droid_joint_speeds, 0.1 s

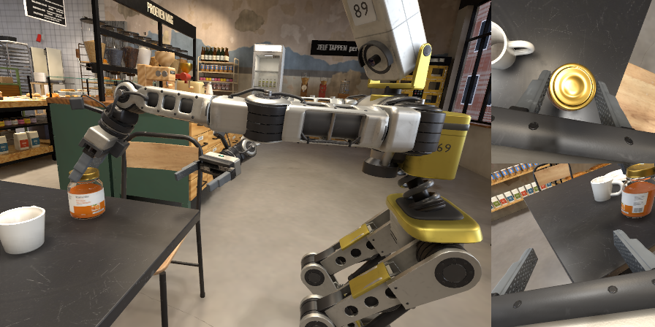R joints 91 4 -116 81 -45 -16 -36, 515 208 81, 40 89 -22, 91 -41 0, 104. L joints 91 19 -81 27 69 -62 -157, 742 309 107, 56 13 -82, 22 -97 0, 60. Torso joints 239. Camera 269 824 310, 18 -95 -26, -98 -21 6

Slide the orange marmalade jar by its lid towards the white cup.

[-0.01, 0.00, 0.00, -0.01, -0.01, 0.01, 0.00, 0.05, -0.02, -0.05, 0.01, -0.09, 0.01, 0.03, -0.04, 0.54, 0.000]
